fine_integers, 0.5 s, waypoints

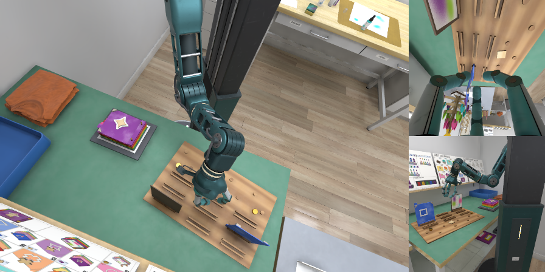R 57 482 189, -20 28 -94, -93 -36 9, 28, tips 0 -22 152, 19 11 152, -19 11 152. Base. Camera 215 558 863, -25 -39 -89, -95 26 15
5710,48151,18950,-24485,17032,5002,2796,0,-2226,15247,1921,1109,15228,-1940,1120,15224,0,0,0

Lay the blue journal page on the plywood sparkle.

-3932,61932,19526,-26743,11506,6905,2771,0,-2206,15284,1942,1121,15292,-1912,1146,15289,26,-7,2
